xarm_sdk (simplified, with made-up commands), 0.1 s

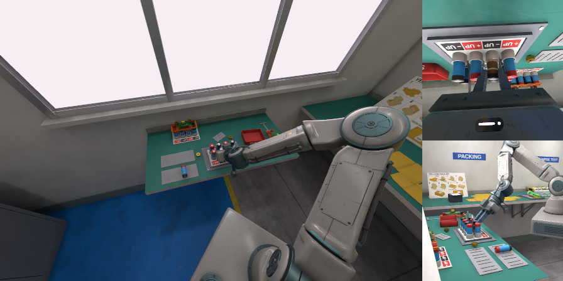R 401 381 69, 43 55 -71, -78 63 1, 24. Base. Head 32 50. Camera -10 191 694, 55 34 -76, 53 -85 0
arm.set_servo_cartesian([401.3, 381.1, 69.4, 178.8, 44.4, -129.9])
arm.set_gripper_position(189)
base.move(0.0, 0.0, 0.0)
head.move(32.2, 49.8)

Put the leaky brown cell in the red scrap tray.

arm.set_servo_cartesian([400.5, 382.0, 74.2, 179.7, 44.8, -136.3])
arm.set_gripper_position(117)
